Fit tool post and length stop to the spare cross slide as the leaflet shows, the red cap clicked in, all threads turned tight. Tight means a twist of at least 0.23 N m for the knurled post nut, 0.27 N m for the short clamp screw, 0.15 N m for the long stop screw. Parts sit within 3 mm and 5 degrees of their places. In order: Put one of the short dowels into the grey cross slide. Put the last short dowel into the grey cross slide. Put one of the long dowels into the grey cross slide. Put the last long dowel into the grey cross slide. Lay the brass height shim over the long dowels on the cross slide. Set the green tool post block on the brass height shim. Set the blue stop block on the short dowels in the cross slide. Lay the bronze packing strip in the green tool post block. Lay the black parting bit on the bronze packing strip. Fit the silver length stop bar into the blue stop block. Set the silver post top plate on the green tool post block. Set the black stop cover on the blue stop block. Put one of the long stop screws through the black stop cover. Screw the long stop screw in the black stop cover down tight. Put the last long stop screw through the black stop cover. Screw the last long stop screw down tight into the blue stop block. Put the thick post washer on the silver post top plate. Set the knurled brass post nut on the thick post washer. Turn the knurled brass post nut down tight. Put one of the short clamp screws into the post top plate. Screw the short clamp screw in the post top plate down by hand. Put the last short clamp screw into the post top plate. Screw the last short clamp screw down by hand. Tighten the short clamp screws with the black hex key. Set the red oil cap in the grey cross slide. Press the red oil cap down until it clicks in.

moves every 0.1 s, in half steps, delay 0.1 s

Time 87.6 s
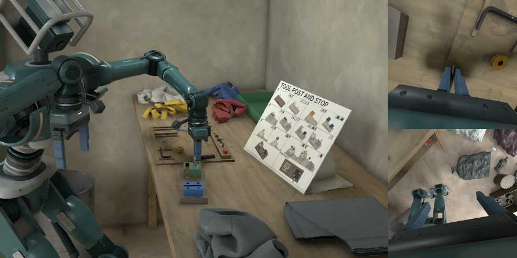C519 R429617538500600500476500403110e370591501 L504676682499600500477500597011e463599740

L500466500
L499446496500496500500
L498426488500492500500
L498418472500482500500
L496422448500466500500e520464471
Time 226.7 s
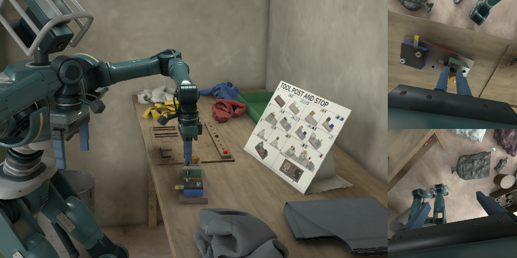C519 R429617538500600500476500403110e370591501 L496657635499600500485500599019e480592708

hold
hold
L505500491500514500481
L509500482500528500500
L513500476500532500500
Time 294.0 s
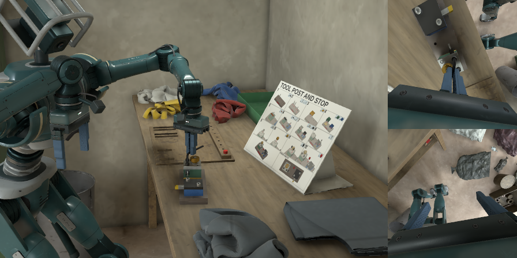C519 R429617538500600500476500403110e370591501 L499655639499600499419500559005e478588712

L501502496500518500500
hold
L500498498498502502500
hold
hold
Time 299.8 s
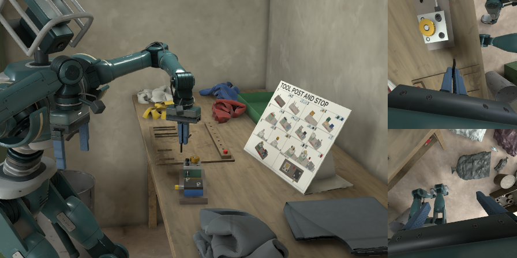C519 R429617538500600500476500403110e370591501 L491655666499600500405500530005e467590734

L472532593500446502500
L477536576502454502500
L483540559502466500500
L489536534500480500500
L496530515500492500500
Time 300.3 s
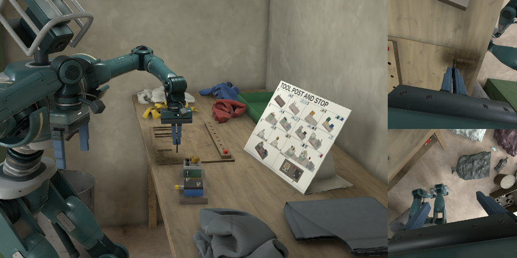C519 R429617538500600500476500403110e370591501 L485664687499600500401499489005e450597751

L501516504
L500506500
L500500500500500500500
hold
L500500500500500500509
L500506500
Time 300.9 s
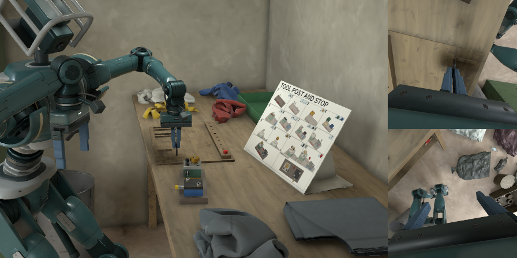C519 R429617538500600500476500403110e370591501 L485667688499600500401499487005e449598752

L498512498502498500500
L496514499
L494510499500500500500
L488504498
L484500498
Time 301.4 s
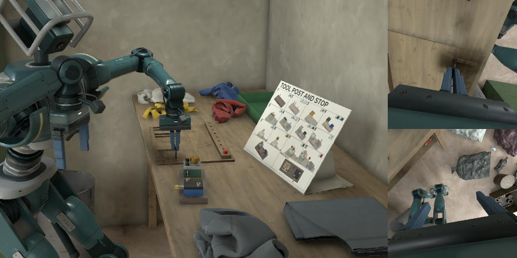C519 R429617538500600500476500403110e370591501 L484670687499600500401499486005e450599752

L479500497
L477504497
L479508497500500502509
L481512497
L483514496
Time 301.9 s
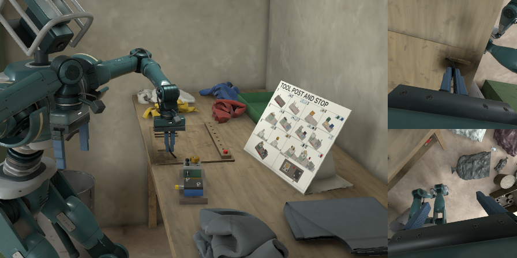C519 R429617538500600500476500403110e370591501 L479671687499600500401499486007e448599753

L484518498
L484518498
L484516498
L483512496
L486508498
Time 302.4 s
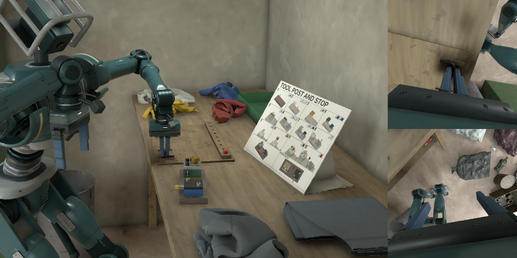C519 R429617538500600500476500403110e370591501 L474675686499600501401499486007e448601754

L490506500
hold
hold
hold
L500500500500500500521
hold
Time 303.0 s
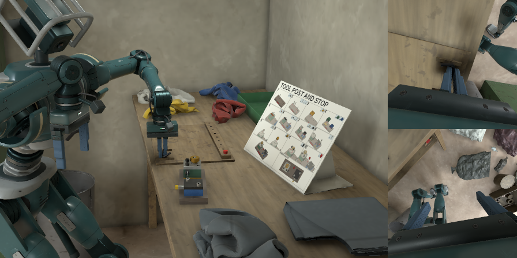C519 R429617538500600500476500403110e370591501 L472676686499600500401499486006e447601754

hold
hold
hold
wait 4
L500498500
L504488499
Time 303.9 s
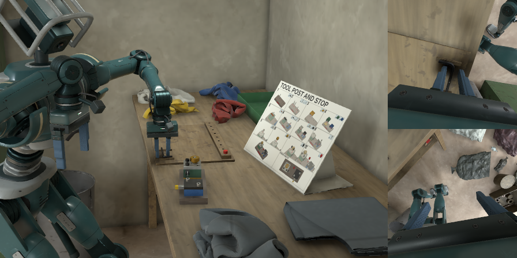C519 R429617538500600500476500403110e370591501 L472676686499600500401499486027e447601754

L510474500
L531464501
L559460503e516480487
L587462503
L604472504
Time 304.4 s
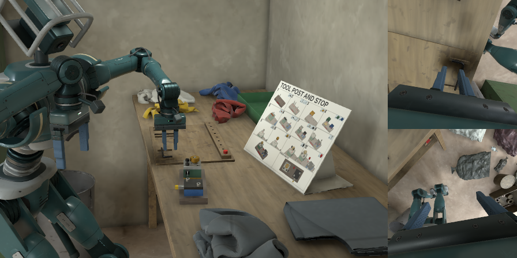C519 R429617538500600500476500403110e370592501 L482668686499600500401499486027e448599753

L610480505
L612486505
L614488505
L616490505e551490448
L606498504498500498500e545490449
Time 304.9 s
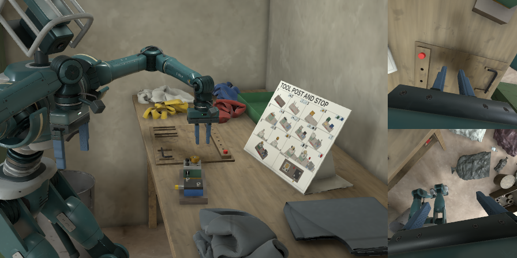C519 R429617538500600500476500403110e370592501 L512663687499600500401499486027e460595743

L592512504e539502452
L568524506
L537528504
L514524502
hold
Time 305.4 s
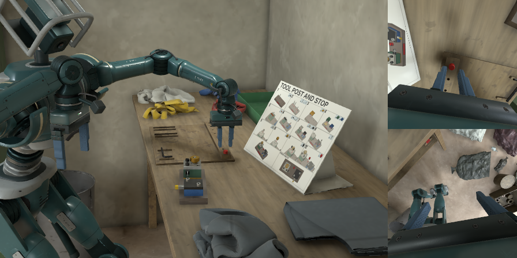C519 R429617538500600500476500403110e370591501 L530667688499600499401499486027e470596731

hold
hold
L500514500
L500526500500502500500
L500524500
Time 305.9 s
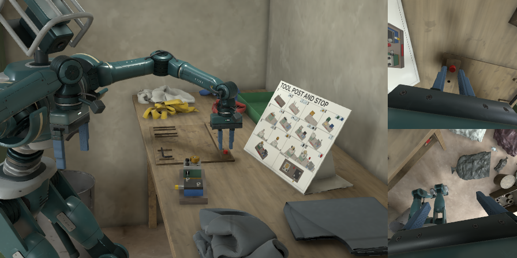C519 R429617538500600500476500403110e370591501 L530670688499600499401499486027e470597731

L500514500
L500506500
hold
hold
L500500500500500500473
hold
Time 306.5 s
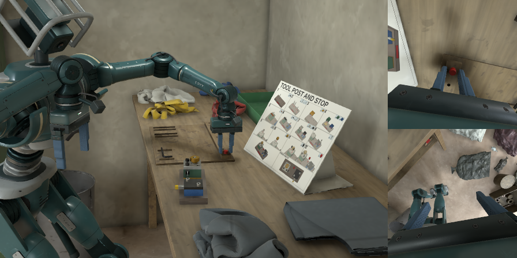C519 R429617538500600500476500403110e370591501 L531673688499600499401499487027e471599730

hold
hold
hold
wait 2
L500488498
L500474498
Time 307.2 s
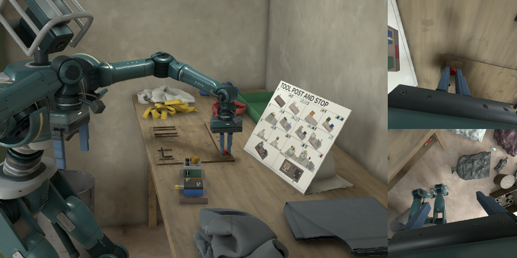C519 R429617538500600500476500403110e370591501 L531673688499600499401499487014e471599730

L498458498
L497446492
L490434475
L483428454500498502500
L473442427
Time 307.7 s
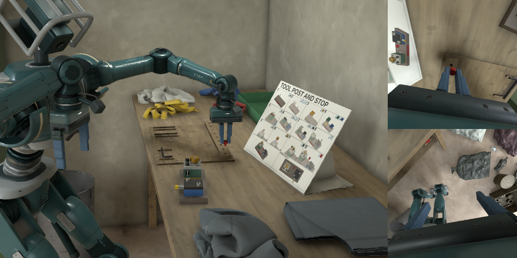C519 R429617538500600500476500403110e370591501 L530661686500600499401499487014e470594731

L465464406500498500500e519472463
L462484395500496500500
L461494391
L461500391500498500500
L461500389500498500500
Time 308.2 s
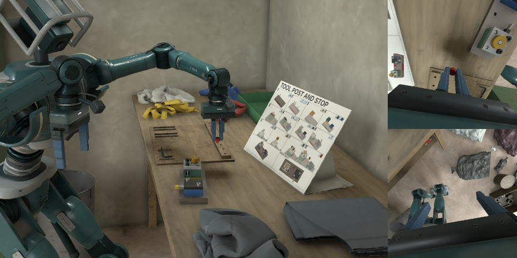C519 R429617538500600500476500403110e370591501 L520651661499600500401499484014e475588721

L459502391500496500500
L459508391e519492424
L462522399
L468540410498498500500
L478562437
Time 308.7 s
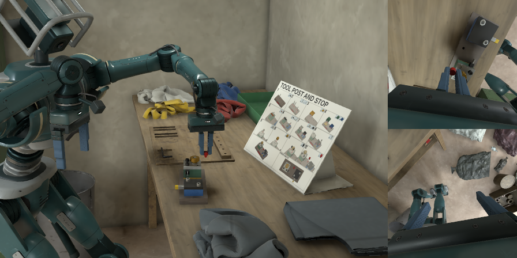C519 R429617538500600500476500403110e370591501 L509654632499600500402499482014e481587701

L486572460500498500500
L493560483
L497540494
L500520500
hold
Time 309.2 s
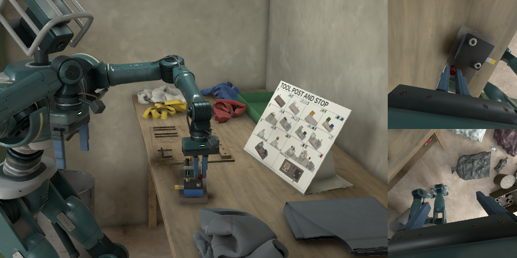C519 R429617538500600500476500403110e370591501 L506669622499600500402499481014e483595691

L502500500
hold
hold
L500504500
L502506500
L502510500
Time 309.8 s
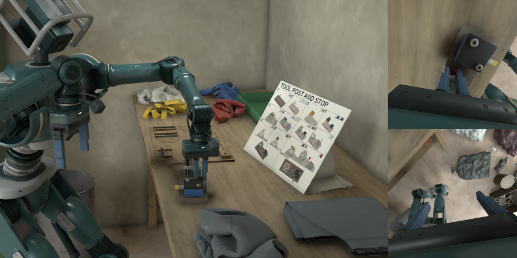C519 R429617538500600500476500403110e370591501 L506670622499600500402499481014e483596691

L500512500
L500512500
L500514500
L500516500
hold
hold
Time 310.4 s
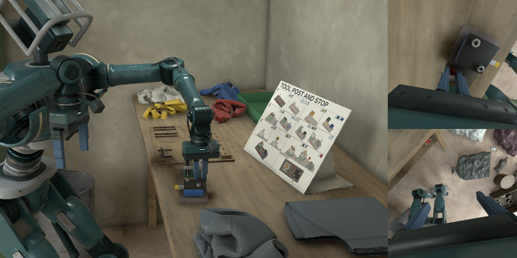C519 R429616538501600500476500403110e370591501 L506671622499600500402499481014e483596691

L500502500
L500490500
hold
L500490500
hold
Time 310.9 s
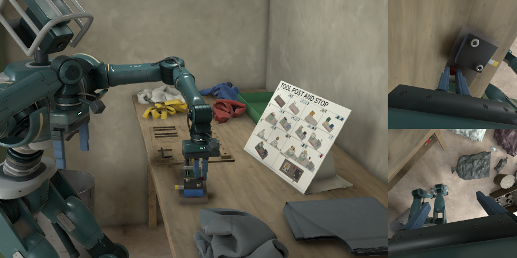C519 R429617538500600500476500403110e370591501 L506670622499600500402499481014e483596691

hold
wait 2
L500500500504500501500
L502500498510500502500
hold
hold
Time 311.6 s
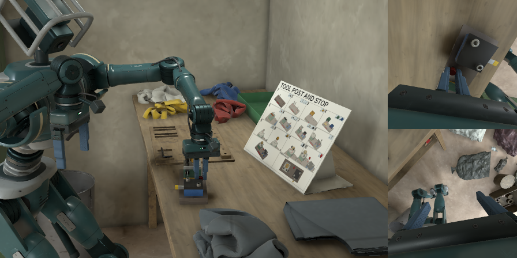C519 R429616538500600500476500403110e370591501 L506670622498600503402499481014e483596689

hold
L500500500506500501500
L500500498513500504500
hold
hold
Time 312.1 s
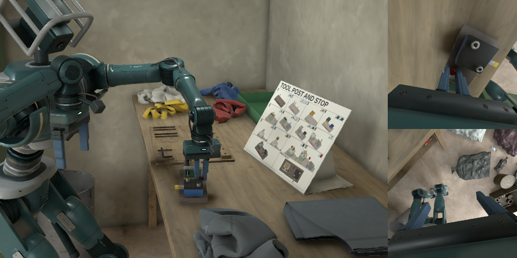C519 R429617538500600500476500403110e370591501 L506670621496600509402498481014e483596685

hold
hold
L498498502
L497496505
hold
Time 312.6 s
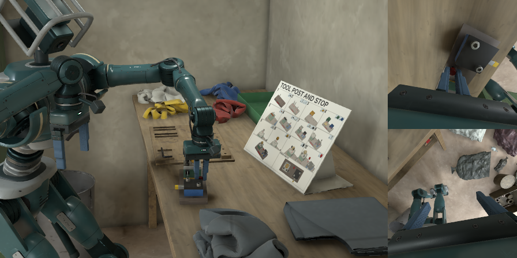C519 R429617538500600500476500403110e370591501 L506669622496599510402498481014e483596684

L500500500
L502506500
L500512500
L500514498
L500512498
